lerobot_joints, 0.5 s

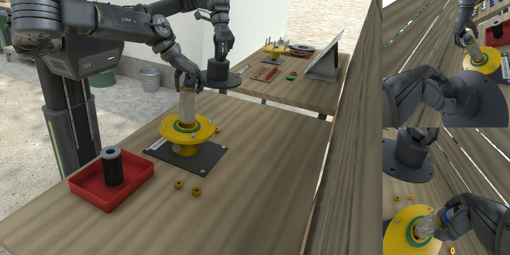R joints 115 28 -110 110 76 -53 61, 508 4 241, 0 0 -100, 87 50 0, 48, tips 13 9 105, 20 70 105, 5 70 105, -9 36 47, -18 35 43. L joints 123 64 -112 109 108 -56 -3, 507 223 292, 0 0 -100, -71 70 0, 27, tips 13 -19 104, 20 -58 105, 6 -58 105, -9 -36 47, -18 -35 43. Torso joints 756. Base. Camera 906 -682 572, -42 75 -51, 86 51 4
{"right_j1.pos": 115.5, "right_j2.pos": 27.6, "right_j3.pos": -109.7, "right_j4.pos": 110.3, "right_j5.pos": 75.8, "right_j6.pos": -53.3, "right_j7.pos": 61.4, "right_grip.pos": 60, "right_thumb_x.pos": 13.0, "right_thumb_y.pos": 9.2, "right_thumb_z.pos": 104.9, "right_index_x.pos": 20.5, "right_index_y.pos": 70.1, "right_index_z.pos": 105.3, "right_middle_x.pos": 5.1, "right_middle_y.pos": 69.8, "right_middle_z.pos": 104.8, "right_ring_x.pos": -8.7, "right_ring_y.pos": 36.1, "right_ring_z.pos": 47.1, "right_little_x.pos": -18.4, "right_little_y.pos": 35.0, "right_little_z.pos": 42.8, "left_j1.pos": 123.4, "left_j2.pos": 63.9, "left_j3.pos": -111.9, "left_j4.pos": 108.6, "left_j5.pos": 107.5, "left_j6.pos": -56.4, "left_j7.pos": -2.8, "left_grip.pos": 33, "left_thumb_x.pos": 12.7, "left_thumb_y.pos": -18.9, "left_thumb_z.pos": 104.4, "left_index_x.pos": 19.9, "left_index_y.pos": -58.3, "left_index_z.pos": 105.1, "left_middle_x.pos": 5.8, "left_middle_y.pos": -58.2, "left_middle_z.pos": 105.4, "left_ring_x.pos": -8.9, "left_ring_y.pos": -35.9, "left_ring_z.pos": 46.9, "left_little_x.pos": -18.4, "left_little_y.pos": -35.1, "left_little_z.pos": 42.8, "t1.pos": 756.5, "forward.pos": 0.0, "left.pos": 0.0, "turn_left.pos": 0.0}

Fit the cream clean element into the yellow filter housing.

{"right_j1.pos": 112.8, "right_j2.pos": 27.3, "right_j3.pos": -110.9, "right_j4.pos": 110.8, "right_j5.pos": 71.5, "right_j6.pos": -52.2, "right_j7.pos": 63.9, "right_grip.pos": 41, "right_thumb_x.pos": 13.7, "right_thumb_y.pos": 33.2, "right_thumb_z.pos": 100.9, "right_index_x.pos": 19.1, "right_index_y.pos": 56.3, "right_index_z.pos": 103.6, "right_middle_x.pos": 5.2, "right_middle_y.pos": 60.4, "right_middle_z.pos": 103.7, "right_ring_x.pos": -8.8, "right_ring_y.pos": 36.4, "right_ring_z.pos": 47.0, "right_little_x.pos": -17.9, "right_little_y.pos": 34.2, "right_little_z.pos": 43.3, "left_j1.pos": 123.6, "left_j2.pos": 63.9, "left_j3.pos": -111.8, "left_j4.pos": 108.7, "left_j5.pos": 107.6, "left_j6.pos": -56.7, "left_j7.pos": -2.7, "left_grip.pos": 15, "left_thumb_x.pos": 14.3, "left_thumb_y.pos": -36.9, "left_thumb_z.pos": 99.4, "left_index_x.pos": 18.8, "left_index_y.pos": -50.9, "left_index_z.pos": 103.2, "left_middle_x.pos": 5.0, "left_middle_y.pos": -50.0, "left_middle_z.pos": 102.3, "left_ring_x.pos": -9.1, "left_ring_y.pos": -36.2, "left_ring_z.pos": 46.8, "left_little_x.pos": -18.1, "left_little_y.pos": -35.1, "left_little_z.pos": 42.7, "t1.pos": 756.8, "forward.pos": 0.1, "left.pos": 0.0, "turn_left.pos": 0.0}
